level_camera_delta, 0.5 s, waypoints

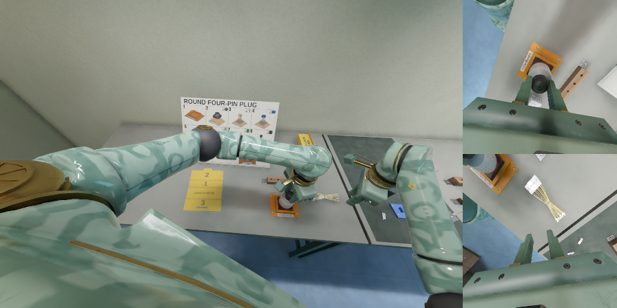R 404 491 217, 0 100 0, 57 0 82, 28. L 215 529 243, 0 100 0, -20 0 98, 30. Base. Head 28 50. Camera 621, 0 77 64, 100 0 0

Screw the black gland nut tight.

R500500500 L500493500500499500512 B500500500
